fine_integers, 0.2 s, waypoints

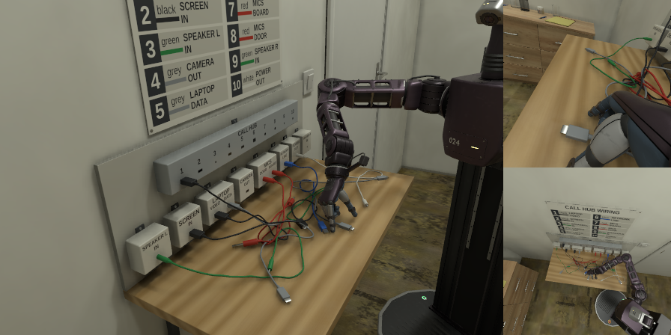R 495 -51 877, -19 41 -89, 97 20 -12, 54, tips 13 -6 104, 13 83 106, 5 36 63, -8 34 56, -18 32 50. Base. Camera 1078 636 1422, -39 -83 -40, -90 44 -5
49484,-5109,87737,-17397,-20692,-2684,5379,1254,-648,10445,1251,8345,10558,534,3638,6274,-846,3352,5556,-1821,3237,4976,0,0,0

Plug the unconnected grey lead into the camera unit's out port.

49555,-5087,87738,-17395,-20710,-2674,5376,1258,-657,10463,1236,8507,10555,536,3628,6305,-850,3345,5559,-1798,3239,4978,-37,-25,5
